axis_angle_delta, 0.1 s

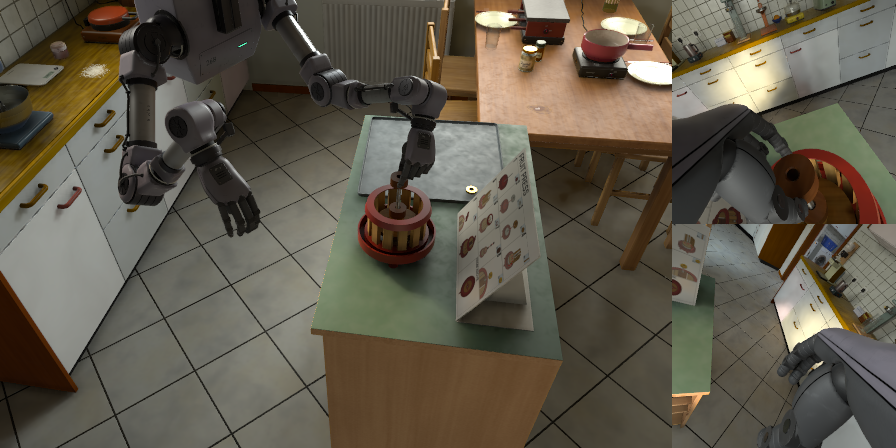R 500 -401 1168, 0 0 -100, 99 -17 0, 60, tips 15 9 125, 24 84 126, 5 84 125, -14 84 121, -36 84 110. L 633 50 1044, -23 -15 -96, -59 81 2, 28, tips 15 -14 124, 23 -71 125, 5 -45 63, -12 -43 55, -28 -40 51. Base. Camera 1196 -955 1929, -46 58 -67, 80 60 -3

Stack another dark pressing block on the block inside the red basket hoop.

right position: 0.0 0.0 0.0; gripper: 6.0; thumb: 0.0 0.0 0.0; index: 0.0 0.0 0.0; middle: 0.0 -0.1 0.0; ring: 0.0 -0.1 0.0; little: 0.0 0.0 0.0
left position: 0.2 0.1 -0.3; rotation: 0.65 -0.76 0.00 1.1; gripper: 1.3; thumb: 0.3 -1.6 -0.2; index: -0.1 1.4 -0.4; middle: 0.0 0.0 0.0; ring: 0.0 0.0 0.0; little: 0.0 0.0 0.0
base: 0.0 0.0 0.0
